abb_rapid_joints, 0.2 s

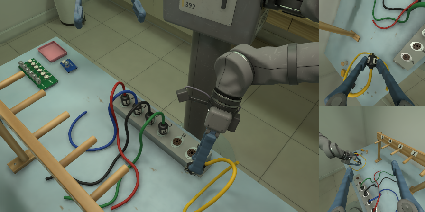R joints 76 54 -37 144 -128 89 9, 426 -87 446, 61 64 -48, 76 -65 9, 124. L joints 118 48 -126 132 83 -73 -145, 501 194 182, 49 -3 -87, -85 -23 -47, 30. Camera 815 289 786, -53 -35 -77, -53 85 -1
T_ROB_R: MoveAbsJ [75.6,53.7,-36.7,143.7,-127.9,89.1,9.3], vmax, fine, tool0;
T_ROB_R: g_MoveTo 124.0;
T_ROB_L: MoveAbsJ [118.3,47.8,-125.9,132.1,83.3,-73.5,-145.5], vmax, fine, tool0;
T_ROB_L: g_MoveTo 29.9;

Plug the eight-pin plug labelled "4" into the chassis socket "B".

T_ROB_L: MoveAbsJ [121.4,44.3,-126.4,130.6,93.7,-78.1,-155.8], vmax, fine, tool0;
T_ROB_L: g_MoveTo 0.0;
